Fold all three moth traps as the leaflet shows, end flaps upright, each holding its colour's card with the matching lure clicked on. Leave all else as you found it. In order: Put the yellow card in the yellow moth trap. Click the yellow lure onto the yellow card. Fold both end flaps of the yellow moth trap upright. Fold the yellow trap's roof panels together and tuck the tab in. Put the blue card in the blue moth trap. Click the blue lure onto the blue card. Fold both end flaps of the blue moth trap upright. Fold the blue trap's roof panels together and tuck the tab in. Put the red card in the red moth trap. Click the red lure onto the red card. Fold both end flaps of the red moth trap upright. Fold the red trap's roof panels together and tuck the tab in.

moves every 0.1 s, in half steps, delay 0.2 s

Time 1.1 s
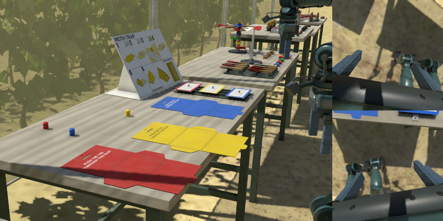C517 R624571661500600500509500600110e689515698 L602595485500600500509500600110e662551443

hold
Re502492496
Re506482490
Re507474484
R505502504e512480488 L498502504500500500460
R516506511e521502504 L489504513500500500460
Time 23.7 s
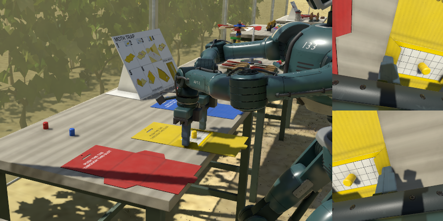C517 R539623587500600500538500592000e555568660 L522624549500600500538500593000e555561482

R508506518 L508508518
R508508518 L510508520
R504506511
R503506505
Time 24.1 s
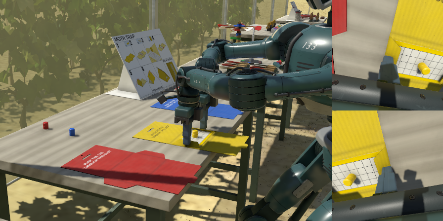C517 R540623589499600500538501592000e557568663 L523624552500600500538500593000e554561484

hold
hold
R503494510 L499496498
R505480513 L498482492
R503464517 L496466481e502478485
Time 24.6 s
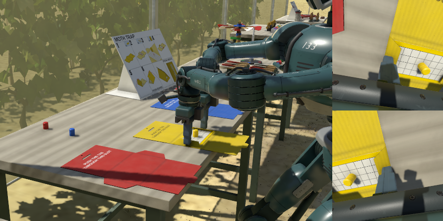C517 R540623590499600500538500592000e558568664 L524624552500600500538500593000e554561484

R497458518500502500500 L501460478500504500500e504468479
R482466520500516500500 L512468481500516500500e506476475
R463480520500532500500 L525482483500530500500
R438490521500546500500 L541490483500546500500
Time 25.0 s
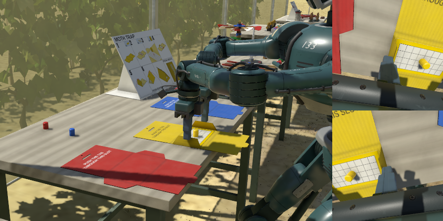C517 R540616594500600500540500592000e560564667 L524617548500600500540500592000e555556480

R421498519500556500500 L555496479500556500500
R415502513501560502500 L563500481500560500500
R414504504501562502500 L566504486500562500500
R413506491501562502500 L567508491500562500500
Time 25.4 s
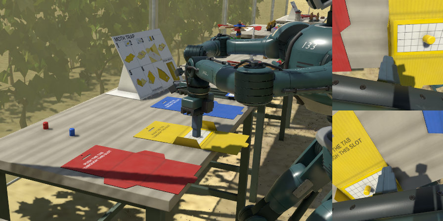C517 R526614598500600500570500572000e558563665 L533615544500600500570500572000e558556473

R415508478501562502500 L565510496500562500500e507498484
R417510470501562502500 L566512501498562501500
R417512466501562502500 L568512504498562501500
R416512461501560502500 L568514509499560498500
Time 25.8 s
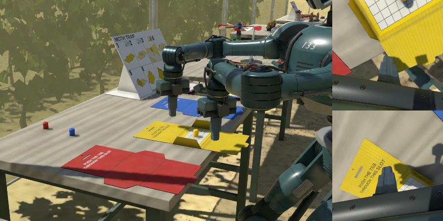C517 R508615595500600500595500532000e551565655 L548617543500600500595500532000e559556469

R418512460502560503500 L565516508499560498500
R419512462502560503500 L563516509500560500500
R426514465500556504500 L561516508502554499500
R445522474500540504500 L543524505500538500500
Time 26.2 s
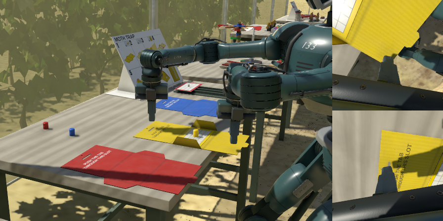C517 R490618587501600500599499487000e543565637 L562620544500600500599500486000e558558470

R470530485501522502500 L523532503500522500500
R487530494 L510530501
R496522498 L503522501
R499512498 L500512500
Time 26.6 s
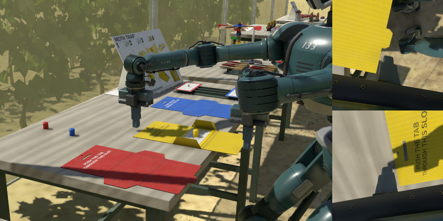C517 R480623582501600500592499462000e541567626 L570626545500600500592500462000e558561472

hold
hold
hold
hold
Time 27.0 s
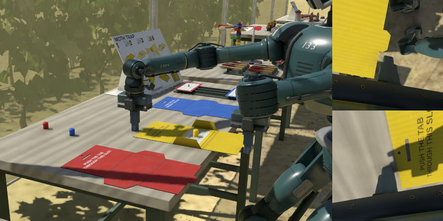C517 R480625582500600500592500462000e541567626 L570628545500600500593500462000e558562472

hold
L498500501
hold
L498500501
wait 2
R508502490 L491500505
R516502484498498501500 L486498511500498500500
R517502485 L487498510
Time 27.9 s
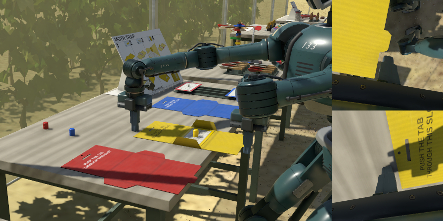C517 R480625582500600500592500462000e541567627 L570628546500600500593500462000e558562472

R514500492500498500500 L490498506
R509490495 L492490502e498484504
R505476497 L492478502e498482501
R509464495 L492468502e499480498
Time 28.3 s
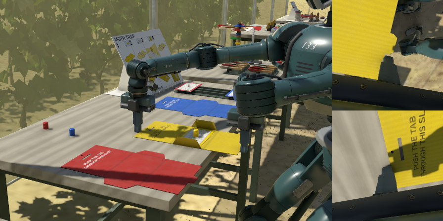C517 R483624580499600501593501463000e541567628 L568627547501600500593499463000e557561474

R510460494 L490464503
R512458493 L487464505
R512466493 L489472504
R503500498 L496500500
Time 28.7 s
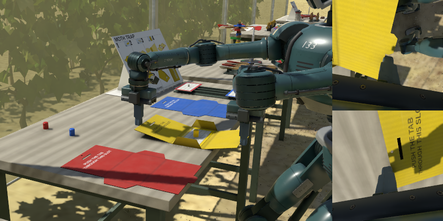C517 R484616580499600501593501463000e541564629 L567620547501600500593499463000e557557474

R492536502 L505530497
R489556504 L510540497
R491552505 L509536495
R498530501 L502520499
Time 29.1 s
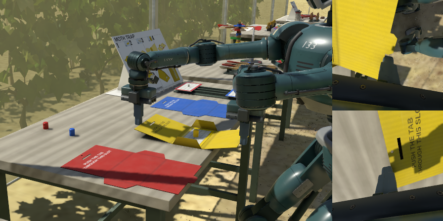C517 R483621580500600500593501463000e541566628 L568623547500600500593500463000e557559474

R506504499 L495500503
R507480496 L493480504
R507462496 L490466503
R514448492499500498500 L486454504
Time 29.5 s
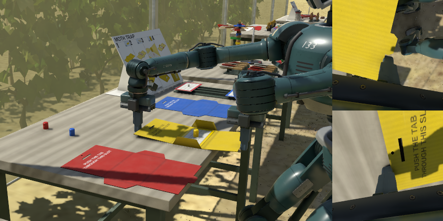C517 R483623580499600500593501463000e541567628 L568624547500600500593500463000e557560474

R520438490 L481446507
R526436489 L476446510
R530440487 L471452510501500502500
R530450487 L468458512506500515500
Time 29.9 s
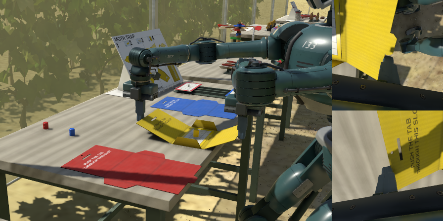C517 R487611578499600500593501463000e541561631 L564614548500600500593500463000e557554474

R530458487 L466464513511500531500
R519474493 L462472514513498537500
L458478516514500536500e505480492
L455484518511500531500e502484499
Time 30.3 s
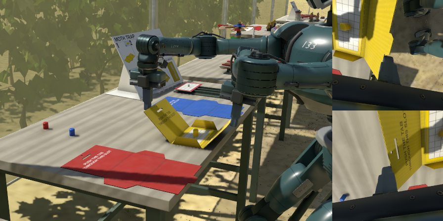C517 R492602576499600500593501463000e541558633 L557606551482598507591519464000e557549473

L455490518511500526500
L453496519510500524500
L454502516510500524500
L455508518510500524500
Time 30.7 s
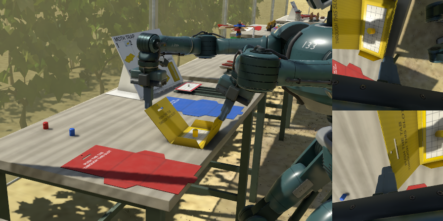C517 R492602576500600500593500463000e541558633 L547604555462591515585540466000e558548473

R502500499498500497500 L456514517509500523500
R510492494494500485500 L460516515509500523500
R522484489488500472500 L466516513508500521500
R535476484486500464500 L472514512
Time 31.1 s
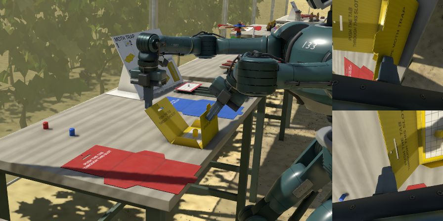C517 R493601576504600498593495463000e541558632 L538606559447582521577557470000e557551474

R549474480485502463500e498492489 L477512509502500503500
R558478477486502464500e500486500 L484506505
R564482474488500468500e501488506 L492504502
R565492473492500479500e502496515 L497504502
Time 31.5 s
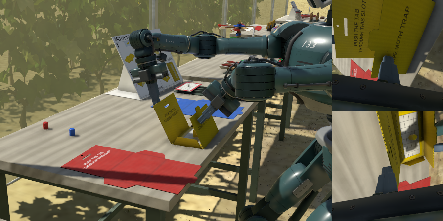C517 R503596572530594488588467465000e541556630 L533608561443579523573561471000e557553475

R565498476
R560504476499500498500
R552510478
R531508486
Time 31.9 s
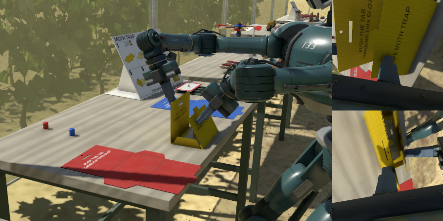C517 R517595567539591485584458467000e541557634 L532609561443579523573561471000e557554475

hold
hold
hold
hold
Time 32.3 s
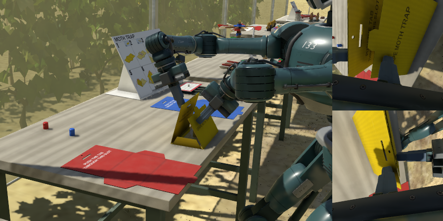C517 R521596565539591485584458467000e542558635 L532609561443579523573561471000e557554475

R520512495 L503500501500498500500
R536524490500498500500 L504502500
R525520495 L501506502
R504508500 L494512501
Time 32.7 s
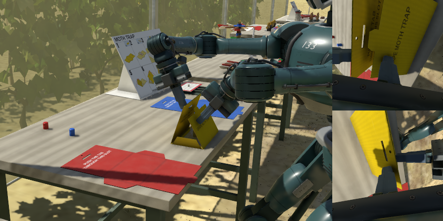C517 R524599564539591485585458467000e542559636 L533609561443579522573562472000e557554475

R495506503 L490514503
R492510502 L490516503
R492524502 L497510502
R493536504 L503508498
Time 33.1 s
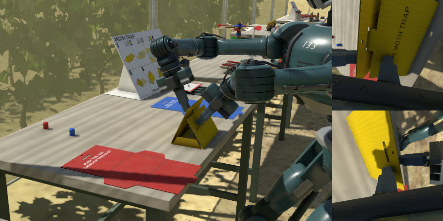C517 R524600564539591485585458467000e542560636 L532610561442579522573562472000e556555476

R493544504 L510512497
R493542504 L513518495
R494536501 L518524494
R497528499 L519532493
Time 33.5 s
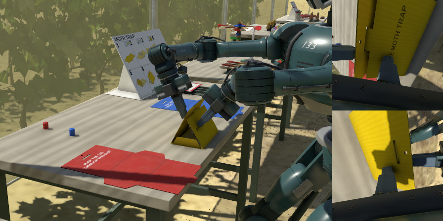C517 R523607565540591485584457467000e543563636 L534612561442579522573562471000e557556475

R502518499 L521534492
R504514500 L520532490e503516501
L513518495e501506502
hold
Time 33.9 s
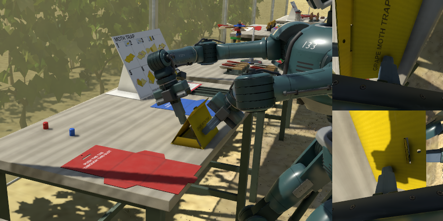C517 R523610565539591484585458468000e543565636 L538619559443579522574562471000e557560475

R503512501 L500500500
hold
L499498498
R493504504 L505486497
R484494507 L513470495500498500500
R479474508499492503500 L516448493502488496500
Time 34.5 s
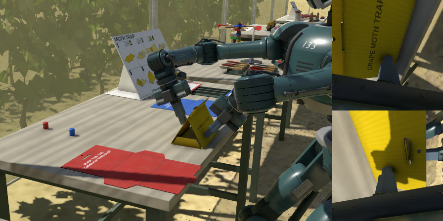C517 R522610565539590484585457468000e543565636 L539619558443579522574561471000e557560474

R479454508498482504500 L517428490506478494500
R484444512496470505500 L511414484508466490500
R489442516492462507529e494454494 L503414473512454486540
R497448527492456510500e501446513 L487442447514448485540e513472471
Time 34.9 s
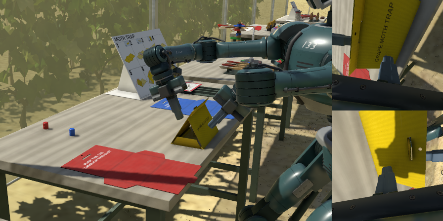C517 R518604567539591487588459476000e542560634 L543606556443580518578560482000e557553474

R506462541492452510500e506456526 L473474419512448486540
R517482555492450510500e513468546 L465500402512450486500
R524498567491450508500e522478561 L463514399512452486500
R530508578491448508500 L463518399511454487500
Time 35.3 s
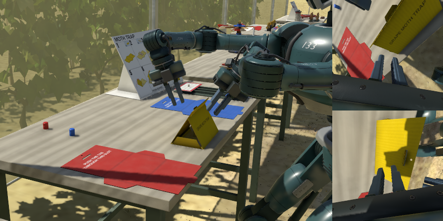C517 R519595574536593495593465510025e543551640 L539595543447585505584551519026e562550463

R534514580491448508500 L463518399511454487500
R533514578492450510500 L463516399511454487500
R533518578492450510500 L464518400511456487500e547504446
R534518580491448508500 L463518399511456487500
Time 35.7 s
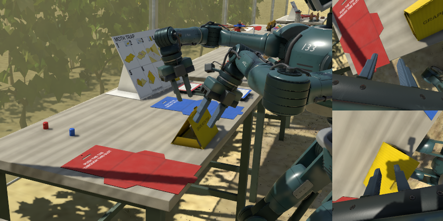C517 R525597590530595501584473546029e550551655 L531599521457590496576539552044e572555449

R534518580491448508500 L464516400511454487500
R533516578493448509500 L466518399511454487500
R533516578493450509500 L465516402512454488500
R533516578491450508500 L464516400512454488500
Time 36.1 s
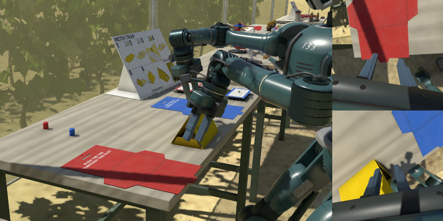C517 R532600608521598505562483576029e562553671 L523603499468595491557526578044e581556441

R533516578491448508500 L465516402511454487500
R532516577492448510500 L465518402511456487500
R533516578492448510500 L465518402511454487500e503496498
R531516575491450508500 L466516404512454488500
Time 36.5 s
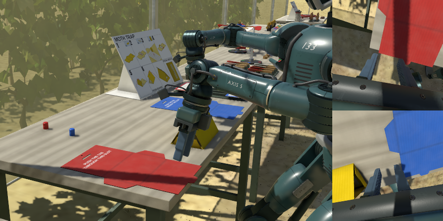C517 R539604625512599506529491595029e580555684 L515607478481598491529514595044e585558438

R531516572491452508500 L464514405512456488500
R527514565493456509500 L465516407511456487500
R524512556493462509500 L468516412509458488500
R517508541496474505500 L475512434507468491500
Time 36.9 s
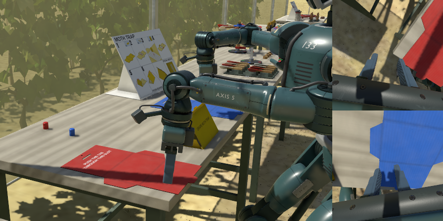C517 R546607641504600502494498600029e601554691 L508610457494600496497504600044e582558440

R511504526497484502500 L484508458504480495500
R504502511498490501500 L492502482
L497500495
hold
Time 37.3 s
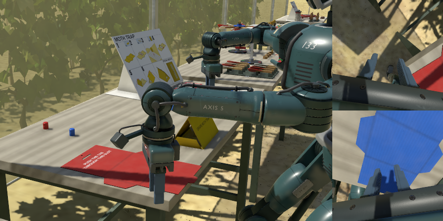C517 R549609648500600500476500597029e611553693 L503612444500600501476500597044e578559444

hold
R500500500 B501499497
B505498488
B509496475
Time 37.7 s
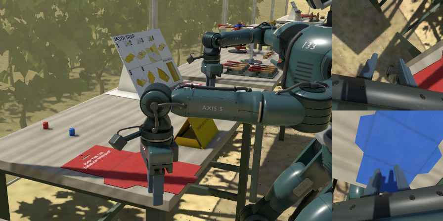C517 R549609648500600500475500597029e611553693 L503612444500600500476500597044e577559444

R498502501 B514494462
B519491451
B522489441
B524488433
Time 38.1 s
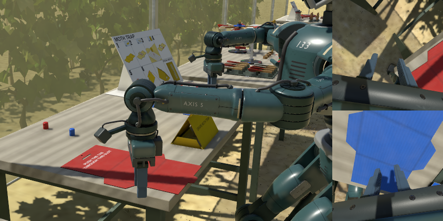C517 R553609657500600500484500599029e619553697 L489612458500600500485500599044e560559453

B526487428
L500500500 B528487425
B528486424
B527487426
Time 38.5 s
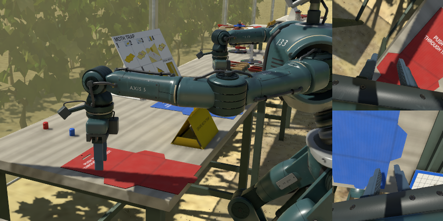C517 R563609677500600500504500600029e637553702 L460612494500600500505500600044e527559476

B526487430
B524488435
B520490444
B516492454
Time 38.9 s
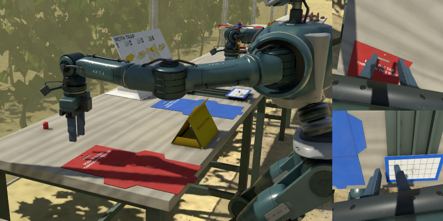C517 R578609695500600500526500597029e656553703 L437612540500600500527500596044e500559506

B512495466
B508497479
B504499491
hold
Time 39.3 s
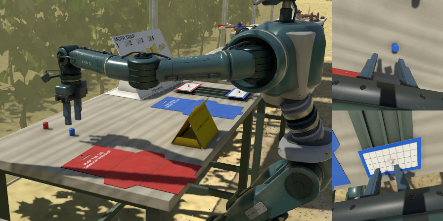C517 R589609703500600500538500592029e665553702 L430612568500600500539500592044e489559523

hold
hold
hold
R495514503 L496516500
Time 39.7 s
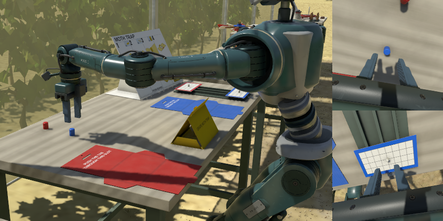C517 R589609704500600500539500592029e665553702 L429612569500600500540500592044e489559524

R492528507500498500500 L493532500500498500500
R492536507 L493542500
R494540506502498499500 L495544499500498500500
R497536502 L497540499
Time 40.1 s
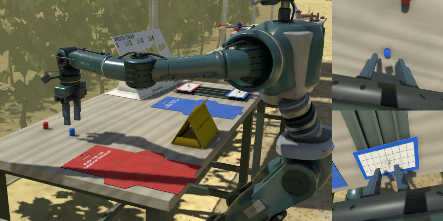C517 R588613705500600500538500592029e664554703 L428617569500600500539500592044e489561525

R498528501 L498532501
R500516500 L498516501
L500504500
hold
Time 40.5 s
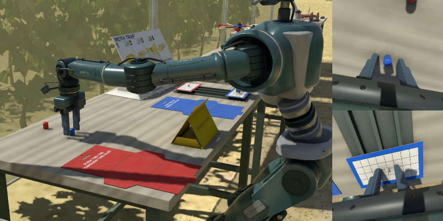C517 R588620705500600500538500593029e662554704 L427624569500600500538500592044e489564526

hold
hold
R500500500500500500471 L500500500500500500460
L500500500500500500460
L500500500500500500460
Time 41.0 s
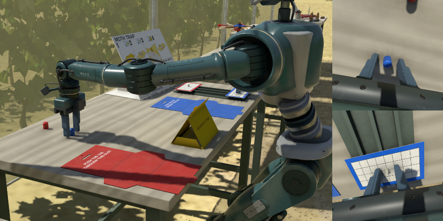C517 R588620705500600500538500593029e662554704 L427624569500600500538500592044e489564526

hold
hold
hold
hold
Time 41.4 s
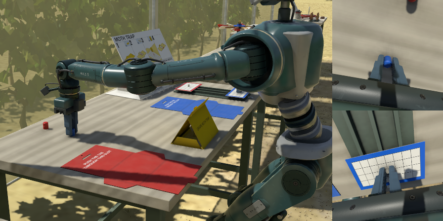C517 R588620705500600500538500593008e662554704 L427624569500600500538500592018e489564526

hold
hold
hold
L501500497
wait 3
R500488500 L500484500
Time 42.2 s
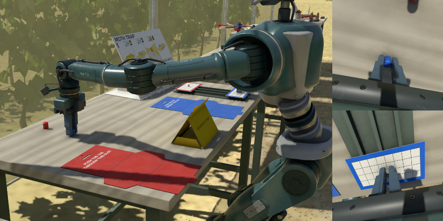C517 R588620705500600500538500593008e662554704 L427624569500600500538500592017e489564526

R499474498 L504464502
R491462493 L523444512
R482458485 L547436524
R471456475 L572450534e508480463
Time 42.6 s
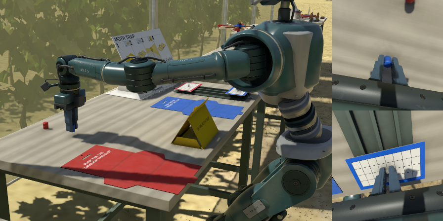C517 R587615705500600500538500593008e662554704 L430617570500600500539500592017e489562524

R462458467 L592470541e507486465
R451468457 L599482546
R444480449 L601482549
R441486447 L601482549
